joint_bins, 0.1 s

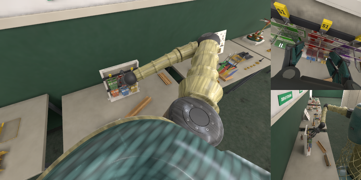R joints 93 76 58 136 -155 -69 97, 596 -381 282, 62 -20 -76, -31 -95 0, 80. Torso joints 822. Base. Head -43 54. Camera 105 -52 941, 43 -40 -81, -68 -73 0

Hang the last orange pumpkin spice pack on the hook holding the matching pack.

130 132 128 136 128 123 128 182 128 128 128 128 128 128
